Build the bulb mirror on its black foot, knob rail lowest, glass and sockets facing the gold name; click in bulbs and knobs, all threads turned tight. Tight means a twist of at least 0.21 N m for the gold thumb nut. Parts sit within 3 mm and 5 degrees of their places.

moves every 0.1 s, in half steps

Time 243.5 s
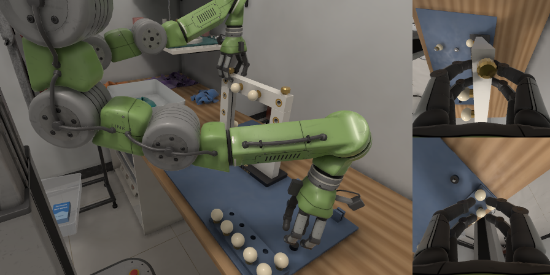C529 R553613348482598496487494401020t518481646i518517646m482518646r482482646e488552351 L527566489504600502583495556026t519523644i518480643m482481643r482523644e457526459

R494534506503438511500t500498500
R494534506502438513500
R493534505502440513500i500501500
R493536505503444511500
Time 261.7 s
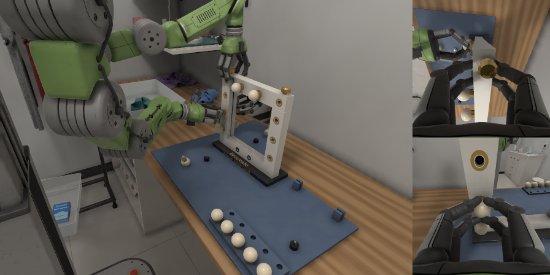C529 R514603488582527550552499415001t522494643i518511645m482504642r482494642e455572382 L528566490505600503583494556026t519524645i518481643m482481643r482524645e458527460

R510500506
R504500500
R497500496
R497500496
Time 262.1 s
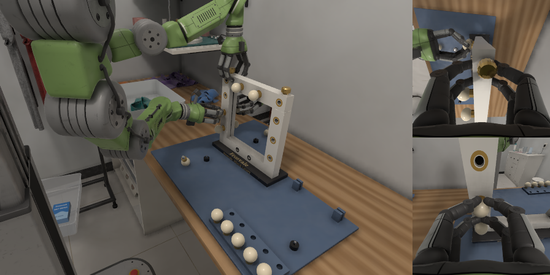C529 R514603488582527550552500415002t522494644i518511646m482504643r482494642e455572381 L528566490505600503583494556026t519523645i518481643m482481643r482523645e458527459

hold
Rt496525484i500458470m500467475r500534476
hold
R503500499t497524484i500459471m500468476r500533477
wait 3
R503502499500500500500
hold
Rm500469476r500532477
Rm500470476r500531477
hold
Rr500530477
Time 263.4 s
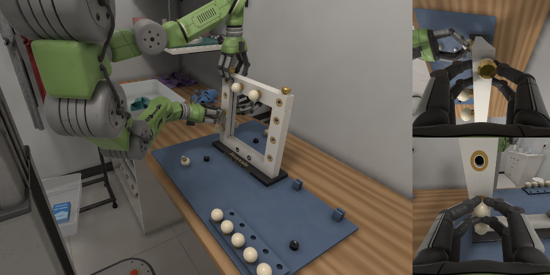C529 R514603488582527550552500415002t522493644i518511646m482503642r482494642e455572381 L528566490505600503583494556026t519523645i518481643m482481643r482523645e458527459

Rm500471476
Rm500472476r500529477
Rr500528478
Rt497523486i500462474m500476479r500525481
Rt497511494i500477488m500492492r500510493
Rt498494501i500500498m500514502r500488503
Rt498486503i500510501m500524505r500478506
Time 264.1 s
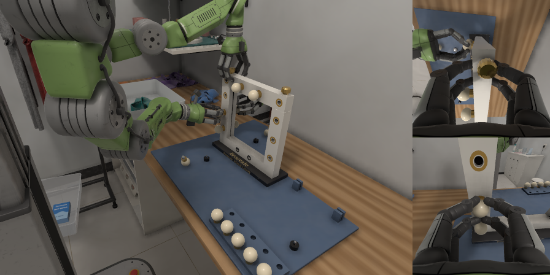C529 R514603487582527550552500415006t522490644i518512645m482510642r482491641e455572381 L528566490505600503583494556026t519523645i518481643m482481643r482523645e458527459

Rt497485503i500511502m500523506r500478506
Rt497487502i500511502m500513503r500483505
R503502504i500504501m500503501r500496501
Rt499500500m500498500r500502500
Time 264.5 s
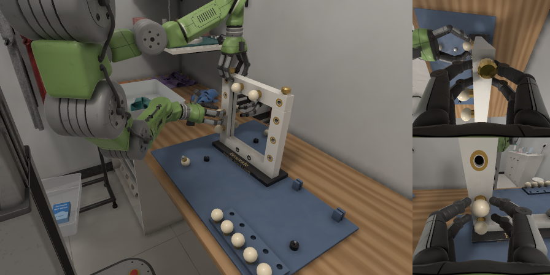C529 R514603488582527550552500415032t518475647i518523647m482527647r482472647e455572381 L528566490505600503583494556026t519523645i518481643m482481643r482523645e458527459

Rt500503500i500499500r500504499
Rm500497500r500504500
Rr500503500
Rm500498500
Rr500502500
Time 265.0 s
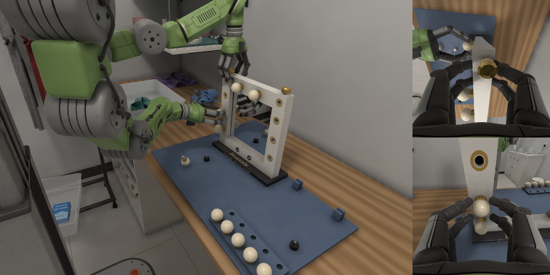C529 R514603488582527550552500415028t518478647i518522647m482523647r482477647e455572381 L528566490505600503583494556026t519523645i518481643m482481643r482523645e458527459

Rm500499500
Rm500499500
hold
Rm500499500r500501500
R492498493
R471490482
R462490462497500505500t500501500i500499500m500498500r500502500
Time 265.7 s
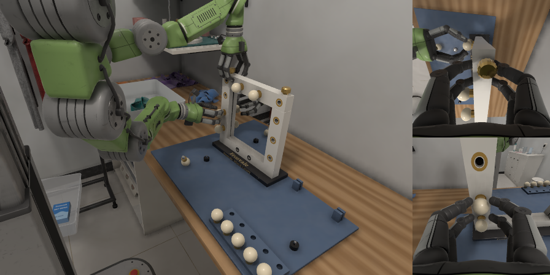C529 R511602486582527550552500415028t518478647i518522647m482522646r482478647e454573379 L528566490505600503583494556026t519523645i518481643m482481643r482523645e457527459

R472498440491502516500
R489508418484502528500t500501500m500499500
R504516399477500537500i500499500
R513522388473500544500
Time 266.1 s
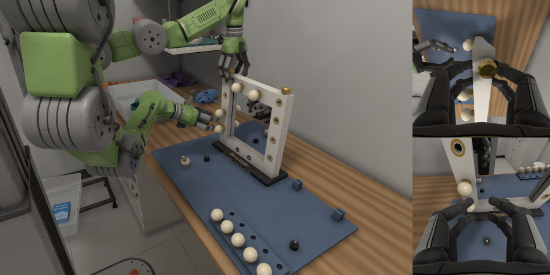C529 R507604469575547546552500415026t518479647i518521647m482520646r482480647e453573364 L528566490505600503583494556026t519523645i518481643m482481643r482523645e458527459

R513524383471500548500
R513524383468502549500
R515524384468502549500
R515526384471500548500
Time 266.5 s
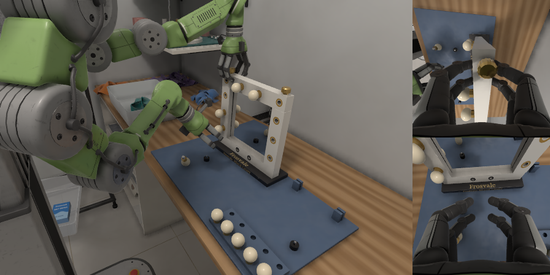C529 R509609443553579532552500415025t518479647i518520647m482520646r482480647e451569351 L528566490505600503583494556026t519523645i518481643m482481643r482523645e457527460

R515526384471500548500
R515526384468502549500
R515528384468502549500
R515528384470502550500
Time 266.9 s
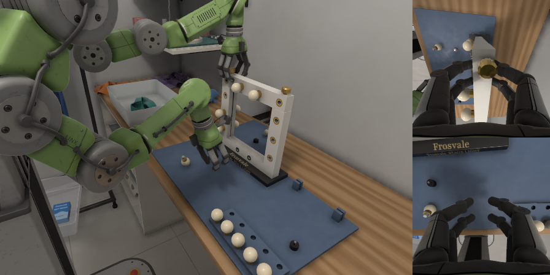C529 R510615417521597514552500415025t518479647i518520647m482520646r482480647e450565349 L528566490505600503583494556026t519523645i518481643m482481643r482523645e457527460

R515528384468500549500
R515528384469500547500
R514528389469502547500
R513530407473502540500
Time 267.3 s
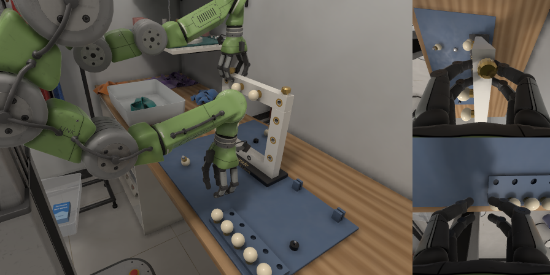C529 R511621392487599493552501415025t518479647i518520647m482520646r482480647e456559354 L528566490505600503583494556026t519523645i518481643m482481643r482523645e457527460

R510534441484500525500
R505530471491500511500
R501516489495500504500
hold
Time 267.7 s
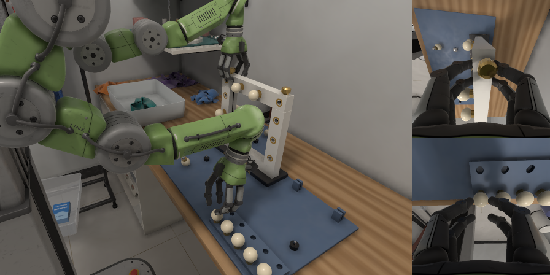C529 R512626383475596485552501415025t518479647i518520647m482520646r482480647e461559356 L528566490505600503583494556026t519523645i518481643m482481643r482523645e457527460

hold
hold
hold
R502520501498500499500
R500538500
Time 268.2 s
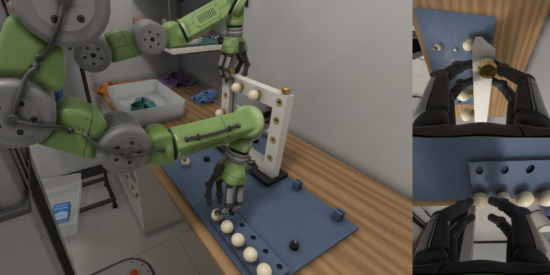C529 R512628383475596485552500415025t518479647i518520647m482520646r482480647e461559356 L528566490505600503583494556026t519523645i518481643m482481643r482523645e457527460

R500538500
R502530501
R502516501
hold
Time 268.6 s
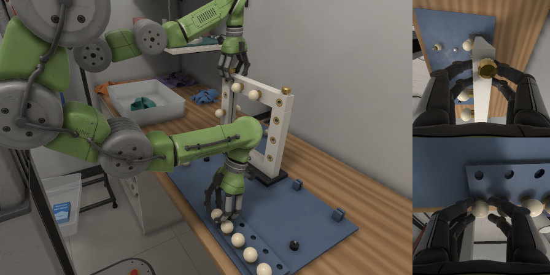C529 R512634383475596484552500415025t518479647i518520647m482520646r482480647e461562356 L528566490505600503583494556026t519523645i518481643m482481643r482523645e457527460

R502502501
Rt500503500i500497500m500498500r500503500
Rt500505500i500494500m500492500r500506500
Rt500505500m500493500
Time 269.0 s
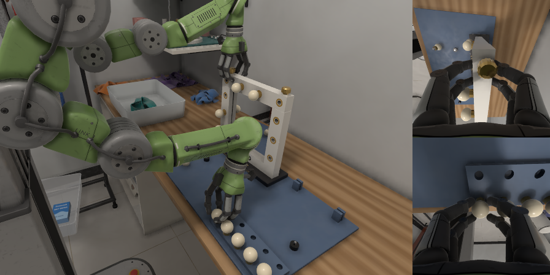C529 R512634383475596484552499415018t518483647i518517647m482516647r482483647e461562356 L528566490505600503583494556026t519523645i518481643m482481643r482523645e457527460

Rt500505500i500494500r500506500 L500526500
Rt500506500i500495500m500495500r500505500
Rt500508497i500488495m500488495r500513495
Rt500523487i500466480m500466480r500534480
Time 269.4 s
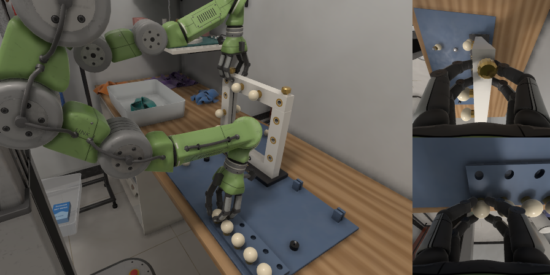C529 R512634383475596484552499415010t518487647i518513647m482513646r482488647e461562356 L528566490505600503583494556026t519523645i518481643m482481643r482523645e457527459

Rt500534476i500453462m500453462r500547462
Rt500532478i500455465m500457466r500543466
Rt498533477i500453461m500460468r500541466
Rt497532477i500454461m500461466r500543463
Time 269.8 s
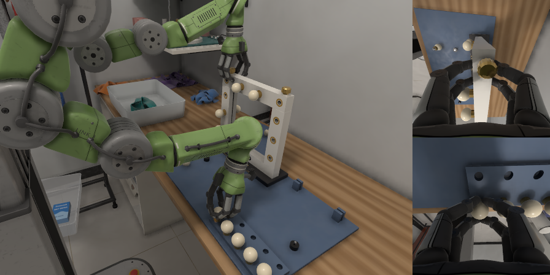C529 R512634383476596485552499415001t522492643i518509644m482503641r482494643e461562356 L528566490505600503583494556026t519523645i518481643m482481643r482523645e457527460

Rt496532477i500454460m500461466r500543462
hold
hold
hold
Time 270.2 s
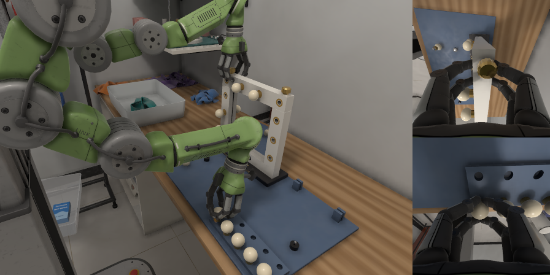C529 R512634383476596485552499415000t522493643i518509644m482503641r482494643e461562356 L528566490505600503583494556026t519523645i518481643m482481643r482523645e457527460

hold
hold
hold
R497474501
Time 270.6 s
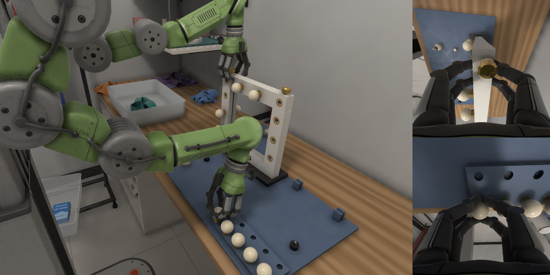C529 R512634383476596485552499415000t522493643i518509644m482503641r482494643e461562356 L528566490505600503583494556026t519523645i518481643m482481643r482523645e457527460

R498446503500500500500
R498434520504500493500
R497436542511500485500
R493444574517500473500
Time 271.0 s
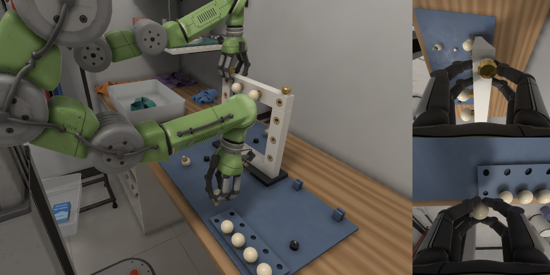C529 R511620390484598490552500415000t522493643i518509644m482503641r482494643e458558355 L528566490505600503583494556026t519523645i518481643m482481643r482523645e458527460

R490452604524498461500
R487456617530498455500
R488456619531498453500
R488458619531498453500
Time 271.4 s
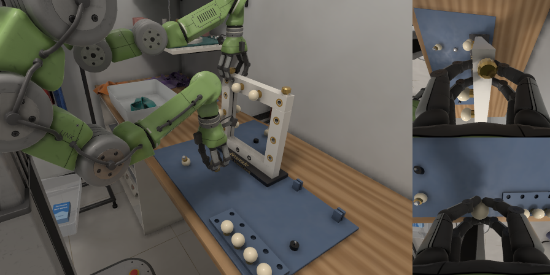C529 R510610415518598510553499415000t522493643i518509644m482503641r482494643e451562350 L528566490505600503583494556026t519523645i518481643m482481643r482523645e458527459

R489458622533498454500
R490460620533498454500
R490460620533498454500
R489460622534498452500
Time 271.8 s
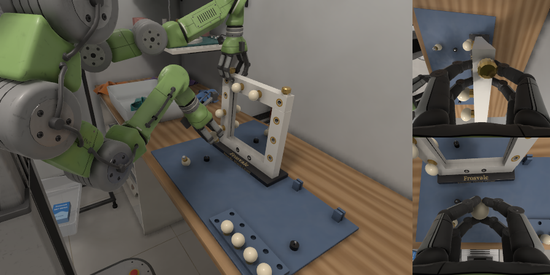C529 R508600441550581531554500416000t522493643i518509644m482503641r482494643e451567351 L528566490505600503583494556026t519523645i518481643m482481643r482523645e458527459

R490460623532498451500
R490460623532498451500
R491462621532498451500
R491464619531496453500
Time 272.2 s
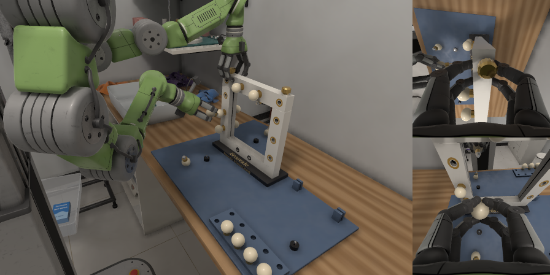C529 R506590467573550547554499416000t522493643i518509644m482503641r482494643e452571360 L528566490505600503583494556026t519523645i518481643m482481643r482523645e458527459

R494466613529496457500
R508476587521496471500
R523488557512498484500
R521498528
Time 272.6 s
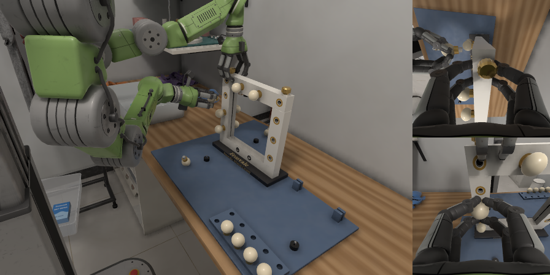C529 R508585483580529553555500417000t522493643i518509644m482503641r482494643e453572373 L528566490505600503583494556026t519523645i518481643m482481643r482523645e458527459

hold
R504502500t496529480i500456464m500463470r500541466
Rt496524485i500462472m500469478r500535474
Rt496521487i500465476m500473481r500532478
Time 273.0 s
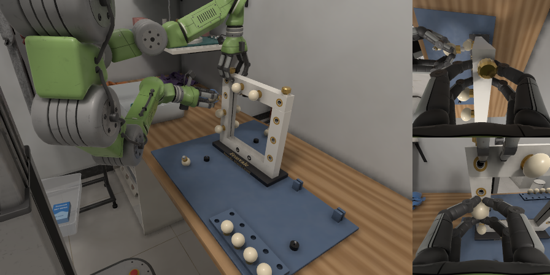C529 R508585484580529553556500417001t522493643i518509644m482503641r482493643e453571374 L528566490505600503583494556026t519523645i518481643m482481643r482523645e458527459

hold
Rm500472481
hold
R503502502501500498500
R512504507506502490500
R519504511511506481500
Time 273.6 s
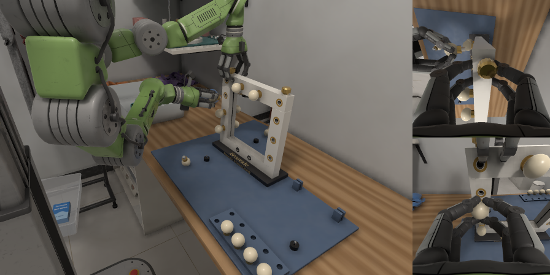C529 R509585484581525553555499416001t522492644i518509644m482503641r482493643e453572374 L528566490505600503583494556026t519523645i518481643m482481643r482523645e458527459

R523504513512506479500
R520504514513504482500
R520504514509502489500
R519502511
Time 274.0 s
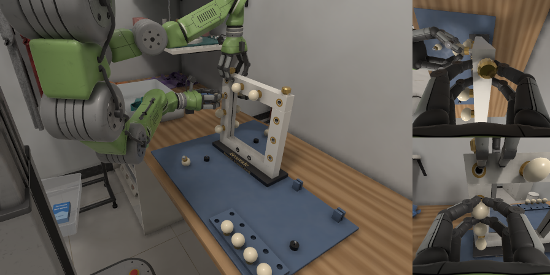C529 R514586487585510552552499415001t522492644i518509644m482503641r482493643e454573378 L528566490505600503583494556026t519523645i518481643m482481643r482523645e458527459

R512500507
hold
hold
hold
R510502506
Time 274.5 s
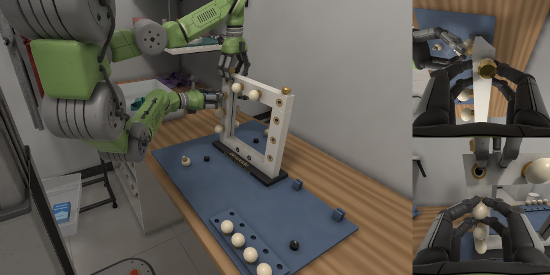C529 R515585487585510552552499415001t522492644i518509644m482503641r482493643e454573379 L528566490505600503583494556026t519523645i518481643m482481643r482523645e458527459

R517502510
R519500511
R524500514t496525484i500461471m500468477r500536473
R529500518t496528480i500457465m500464471r500540467
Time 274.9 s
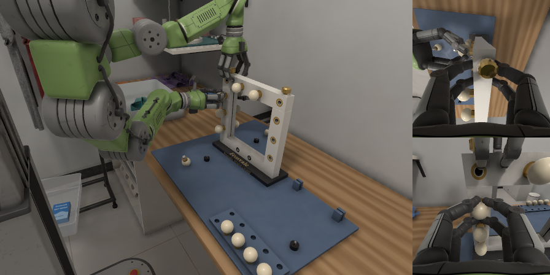C529 R516585488585510552552499415001t522493643i518509644m482503641r482493643e455572380 L528566490506600503583494556026t519524645i518481643m482481643r482524645e458527460

R530500519t496531477i500454460m500461466r500543462
R531500518t496531477
R528502516 Li500546469m500545469r500447464
R521502512
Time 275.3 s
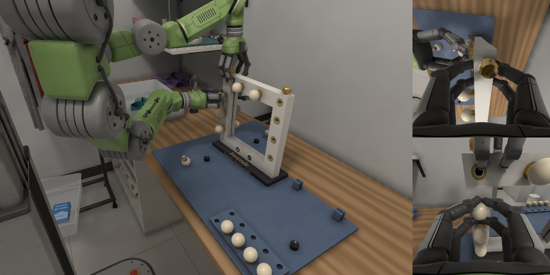C529 R517585489585510552552499415000t522493643i518509643m482503640r482494643e455572381 L528566490506600504583493556026t519525645i518482643m482482642r482525645e458527460

R510502506
R503502502
R500500500
R498500499
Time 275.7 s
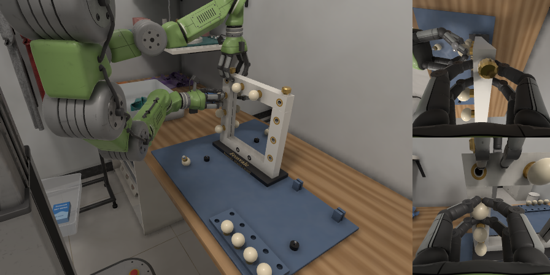C529 R516585488585510552552499415000t522493643i518509644m482503641r482494643e455572380 L528566490506600503583493556026t519524645i518482643m482481643r482524645e457527459

hold
R500500500500500500500
hold
Ri500455462m500462468r500543463
Rt497522485i500464475m500472480r500533476
Rt497504497i500489494m500496498r500508495
Rt498488503i500510502m500516505r500488503
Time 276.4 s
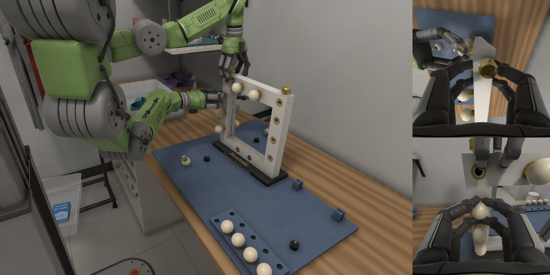C529 R516585488585510551552499414003t522491643i518510644m482503641r482492643e455572380 L528566490506600503583494556026t519524645i518481643m482481643r482524645e457527459

Rt497486504i500513503m500520506r500485504
Rt497485504i500514503m500521506r500483504
Rt497489502m500510502r500483503
Rt498497500i500502500m500502500r500493501
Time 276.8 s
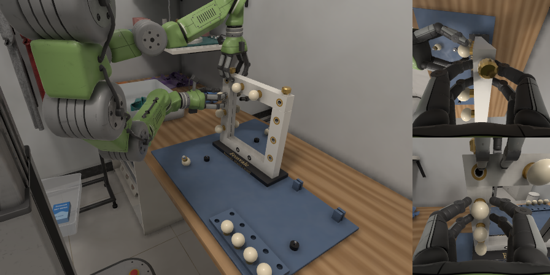C529 R516585488585510552552499415032t519475647i518523647m482524647r482475647e454572380 L528566490506600503583493556026t519524645i518481643m482481643r482524645e457527459

Rt499502500i500499500m500498500r500501500
Rm500498500
Rt500503500r500503500
hold
hold
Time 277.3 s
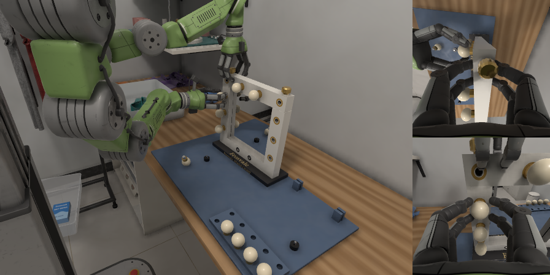C529 R516585488585510552552499415027t518479647i518522647m482522647r482478647e454572380 L528566490506600503583493556026t519524645i518482643m482481643r482524645e457527459

L500516500
L498508499t500468485i500538479m500537479r500457476
L498506499t500489496i500515495m500514495r500483495
Lt500501500i500501500m500501500r500500501
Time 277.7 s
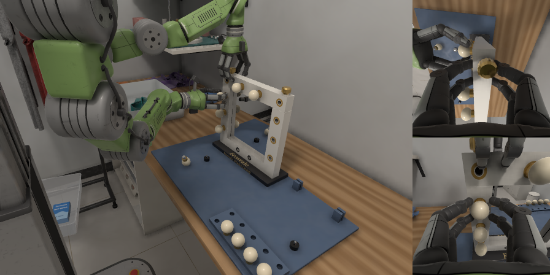C529 R516586489585510552552499415027t518479647i518522647m482522647r482478647e454572380 L528565490505600503583495556028t519524645i518480644m482480643r482524645e457526459

Li500501500m500501500r500501500
Lt500502500i500500499m500500499r500501500
L498506499t500502500i500499500m500499500r500501500
Lt500505500i500493501m500493501r500505500
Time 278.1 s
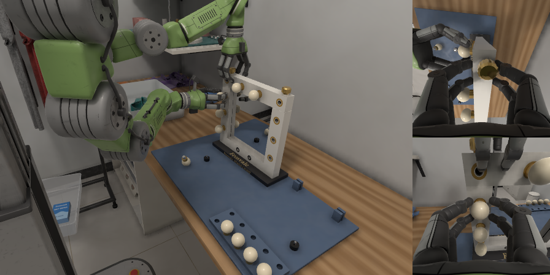C529 R516586489585510552552499415027t518479647i518522647m482522647r482478647e454572380 L528566490504600502583495556034t519528645i518478644m482478643r482527646e457527459

R499500497 Lt500507501i500488503m500489503r500508501
Lt500505501i500489502m500489502r500506500
Lm500493502
Li500498501m500497501r500501500
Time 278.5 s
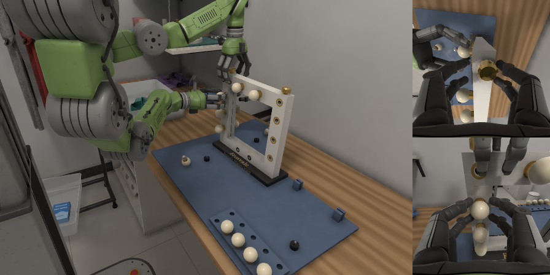C529 R516586488585510552552499415027t518479647i518522647m482522647r482478647e454572380 L528566490504600502583495556050t519534646i518467646m482467646r482533646e457527459

Li500499501
hold
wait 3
L500498496
hold
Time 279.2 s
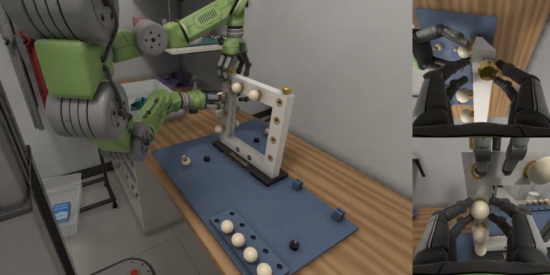C529 R516586488585510552552499415027t518479647i518522647m482522647r482478647e454572380 L528566490505600502583495556051t519534646i518466647m482466646r482534646e457527459

hold
hold
R478496486 L499478497
R461494471501502503500 L501456494
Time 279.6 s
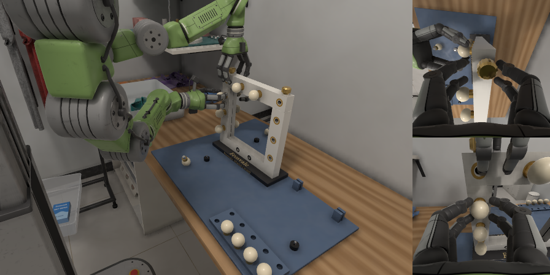C529 R515585488585510552552499415027t518479647i518522647m482522647r482478647e454573378 L528565490504600502583495556051t519534646i518466647m482466646r482534646e457526459

R470498447502508508500 L512450475499500502500
R492500424505514516500 L527458451
R516504406508522527500 L546472430498500503500
R536508392510530535500 L557482415500500504500
